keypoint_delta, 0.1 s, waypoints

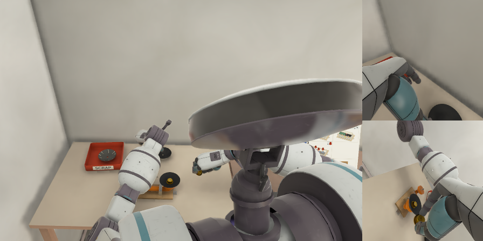R 116 805 799, -23 87 44, -97 -14 -22, 7, tips 23 39 153, 24 76 155, 9 56 79. L -121 887 1054, 22 88 42, 88 0 -47, 69, tips 22 3 153, 21 -119 154, 9 -54 93. Base. Camera 980, 2 57 82, 100 -4 0

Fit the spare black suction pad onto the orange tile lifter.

R500499501493501497507503500t501511497i501488496m500500500 L536510500503500498495501502t500501500i500500500m500500499 B500500500
